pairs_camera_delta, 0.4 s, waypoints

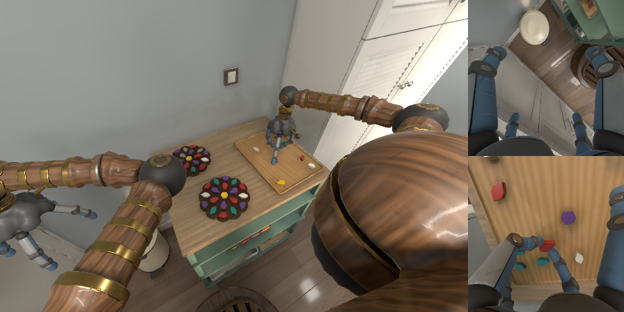R 231 -57 963, 0 69 72, -95 -23 22, 21, tips 0 -21 179, 141 0 161, 0 20 179, -140 0 162. L -582 248 584, 0 69 72, 85 -38 37, 195, tips 0 110 179, 110 0 179, 0 -110 179, -110 0 179. Base. Head -32 46. Camera 712, 0 -69 -72

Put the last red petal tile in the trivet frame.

R: position x=-71 y=+6 z=-14 rotation rx=-0.2 ry=-9.7 rz=-10.1 grip=-15 thumb thumb_x=+0 thumb_y=+2 thumb_z=-1 index index_x=-2 index_y=+0 index_z=+2 middle middle_x=+0 middle_y=-2 middle_z=-1 ring ring_x=+1 ring_y=+0 ring_z=+1 | L: position x=+0 y=+0 z=+0 rotation rx=+0.1 ry=+0.0 rz=+0.0 | base forward=+0 left=+0 turn_left=+0.0 | head pan=-0.4 tilt=+0.0
